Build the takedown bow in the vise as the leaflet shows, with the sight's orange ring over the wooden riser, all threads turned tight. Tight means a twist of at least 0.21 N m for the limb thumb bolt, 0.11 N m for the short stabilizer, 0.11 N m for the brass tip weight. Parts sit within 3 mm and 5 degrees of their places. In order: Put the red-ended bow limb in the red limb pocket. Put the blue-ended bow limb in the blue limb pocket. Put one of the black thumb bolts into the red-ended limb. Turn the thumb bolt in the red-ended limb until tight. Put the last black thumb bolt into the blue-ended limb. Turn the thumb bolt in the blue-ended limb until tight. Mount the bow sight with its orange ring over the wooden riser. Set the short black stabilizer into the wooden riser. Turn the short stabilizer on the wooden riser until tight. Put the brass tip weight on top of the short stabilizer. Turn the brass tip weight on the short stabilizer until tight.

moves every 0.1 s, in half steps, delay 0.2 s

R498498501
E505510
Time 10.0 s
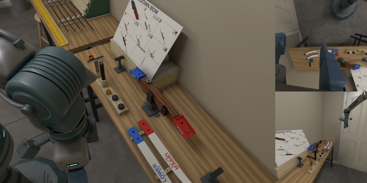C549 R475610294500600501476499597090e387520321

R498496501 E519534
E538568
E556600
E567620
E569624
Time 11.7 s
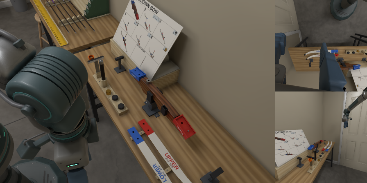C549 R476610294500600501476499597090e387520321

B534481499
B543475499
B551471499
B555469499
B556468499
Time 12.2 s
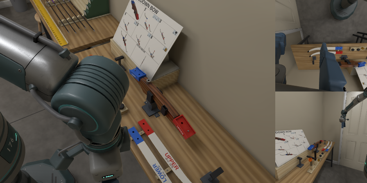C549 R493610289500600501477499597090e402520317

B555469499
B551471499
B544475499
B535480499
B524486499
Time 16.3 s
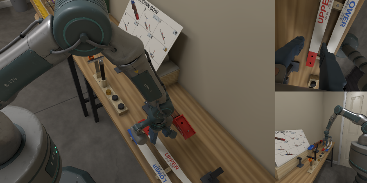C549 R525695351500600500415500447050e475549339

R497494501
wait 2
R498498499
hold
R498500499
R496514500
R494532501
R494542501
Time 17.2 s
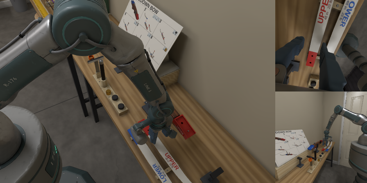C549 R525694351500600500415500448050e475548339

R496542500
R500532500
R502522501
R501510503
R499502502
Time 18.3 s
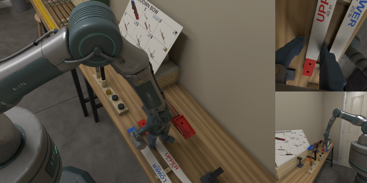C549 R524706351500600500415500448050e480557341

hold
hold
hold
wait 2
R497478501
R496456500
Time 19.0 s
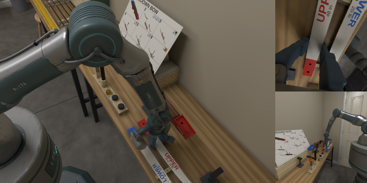C549 R525706351500600500415500448036e480557341

R484436495
R472426487502500501500
R483408475505500503500
R502394463508500505500
R531396454509500508500
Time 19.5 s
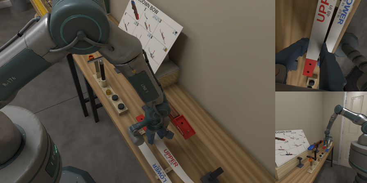C549 R521692350500600501415501448036e474547339

R560410450509500508500
R581428449511502509500
R595444453510502506500
R605462459511500505500
R609480468510500504500
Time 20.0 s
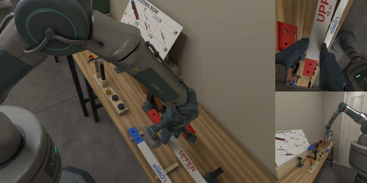C549 R535669338493599511415499448036e469539327

R601502480508502503500
R589516494504502500500
R559524503
R529522506
R509512505499500497500
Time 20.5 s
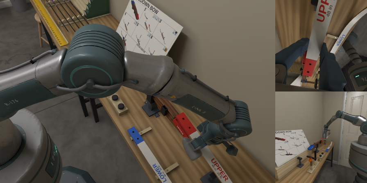C549 R561669332488598518414499448036e483558321

hold
hold
hold
R496496502
hold
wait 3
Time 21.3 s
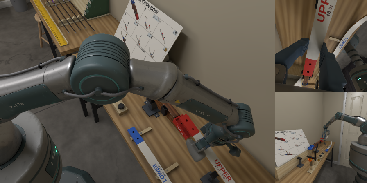C549 R563671333489598518414500448036e485563321

hold
hold
R496496502
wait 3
R495508509
R492518514
R492522514
R495520509501500498500
R496516507
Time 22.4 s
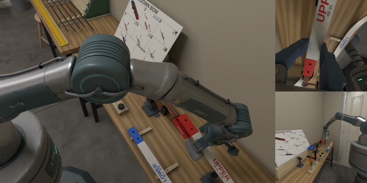C549 R563674334489598518414500448036e486564322

R495510504
R494504501
R494502499
R496500500
R496500502
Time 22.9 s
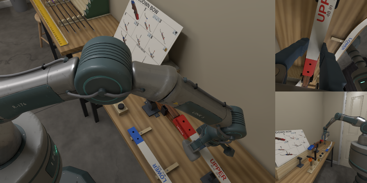C549 R562678336490598518414501448036e486565322

R498504503
R498506503
hold
hold
hold
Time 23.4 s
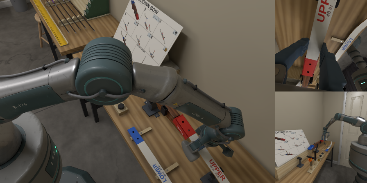C549 R562679336490598518414501448036e487566322

hold
R497498501500500500514
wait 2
R497498501
R496498500
R494496499
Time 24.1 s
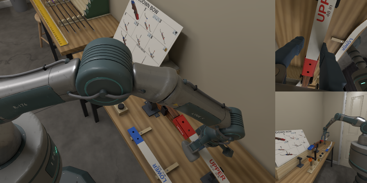C549 R562680336489598518415501448050e487566322

R494494499
hold
hold
R497496501
hold
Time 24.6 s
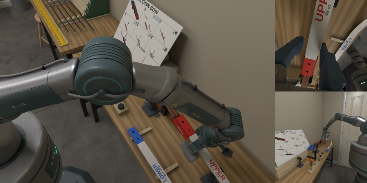C549 R561679336490598518415501448050e486566322

R498486499
R500470496
R494454494
R480444495
R453448500497500498500
R423460507493500496500
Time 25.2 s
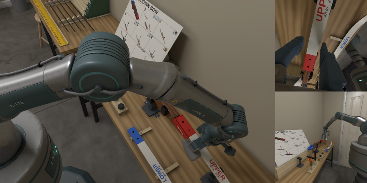C549 R561673334490598518415501448050e485562322

R397482514490498496500
R386502517489498495500
R387522519487500494500
R390534518488500493500
R397550518490500494500
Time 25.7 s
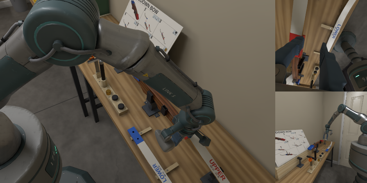C549 R538668337494599511415501448050e472542325

R405566516489500495500
R426578513490500496500
R450582509492500497500
R471572505
R485552502498500499500
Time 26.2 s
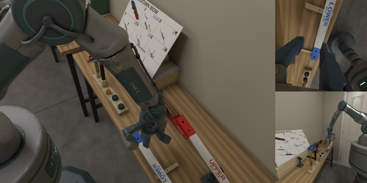C549 R515685341500600502415501448050e467537332

R493528500
hold
hold
R500496500
R500498500
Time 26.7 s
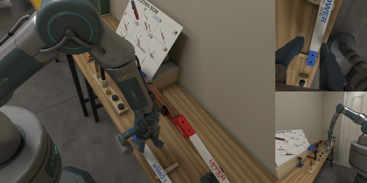C549 R512695341500600500415500448050e472543334

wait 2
R498498499
R499498497
hold
R500498500
hold
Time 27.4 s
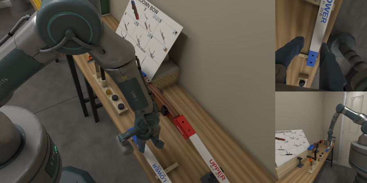C549 R512695341500600500415500448050e472543334

R497500501
R497514498
R496530495
R496540495500498500500
R497542498
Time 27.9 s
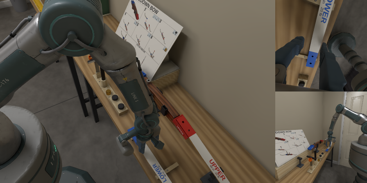C549 R513697341500600500415500448050e473544334

R500534500
R503522502
hold
R499500502
hold
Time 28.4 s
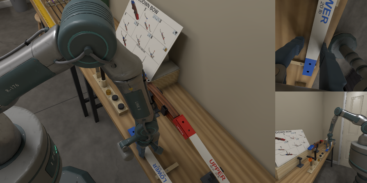C549 R513706341500600500415500447050e478552335

R497498501500500500460
R498498499500500500460
R498498499500500500460
R498498499500500500460
R497498501500500500490
R497498501500500500490
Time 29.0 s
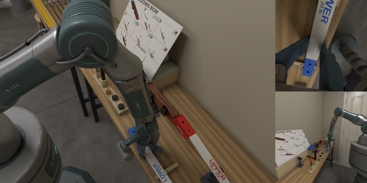C549 R513706341500600500415500447037e478552335

R497498501500500500490
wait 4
R500476500
R500448500
R497414501498504499500
R497394505498512499500
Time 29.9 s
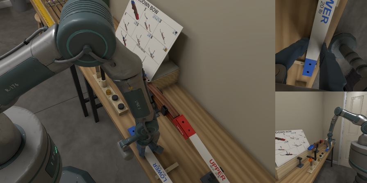C549 R513703341500600500415500447036e478551335

R494386522498526499500
R493390540498542499500
R490406555496556498500
R490424563497562497500
R490438568497564495500
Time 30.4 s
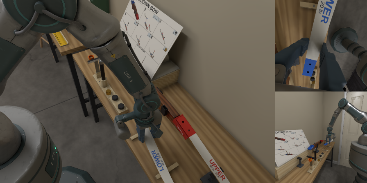C549 R512677346501600499405501469036e463533335

R489444571499566496500
R488448576500566496500
R487454578499566494500
R487458579499566494500
R486462579500566494500
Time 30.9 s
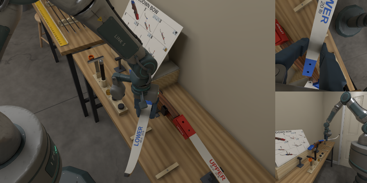C549 R510663363503600495402504522036e451525344

R487464582501566493500
R487466583502566492500
R488470584501566492500
R488474584500566492500
R487478584501566491500
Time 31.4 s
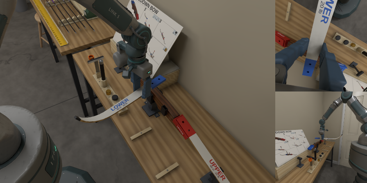C549 R506653387505600492438510577036e444524353

R486480584503566490500
R488482584502566490500
R488486586503564490500
R488490587504564488500
R489492586504566488500
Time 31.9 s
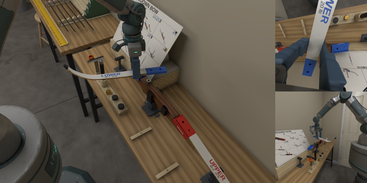C549 R503648410507599488494513599036e441527364

R489496586503566488500
R489502585503564487500
R487508588504564488500
R488516587504564487500
R491532590505560487500
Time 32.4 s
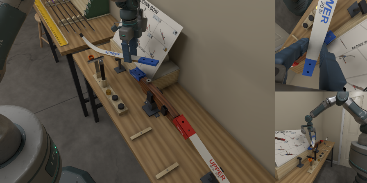C549 R500648434510598484552508585036e441536378

R491550590505552488500
R496572570504536493500
R500584543504520495500
R504572515
R503548499
